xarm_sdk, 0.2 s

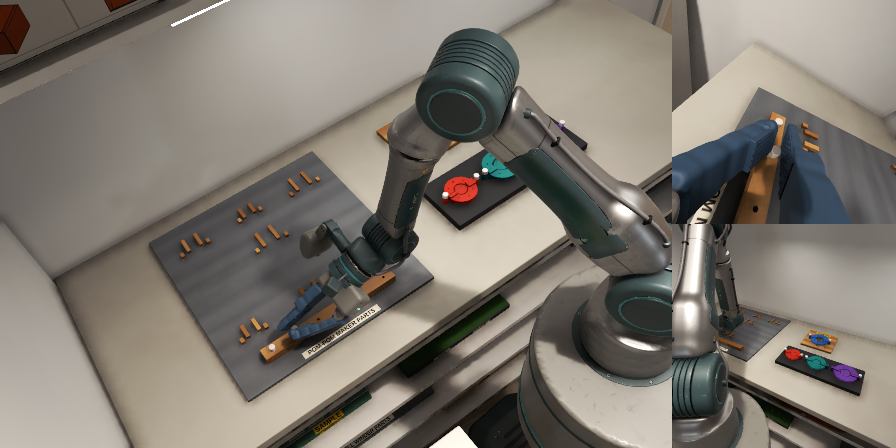R 428 413 58, 16 86 -49, 97 -5 23, 9. Base. Camera -143 602 1074, 54 -30 -78, -60 -79 -11
arm.set_servo_cartesian([427.6, 413.2, 58.0, 155.3, -57.3, 108.3])
arm.set_gripper_position(89)
base.move(0.0, 0.0, 0.0)

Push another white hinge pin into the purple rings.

arm.set_servo_cartesian([428.0, 406.5, 83.0, 155.2, -57.2, 108.4])
arm.set_gripper_position(65)
base.move(-0.1, 0.0, 0.0)
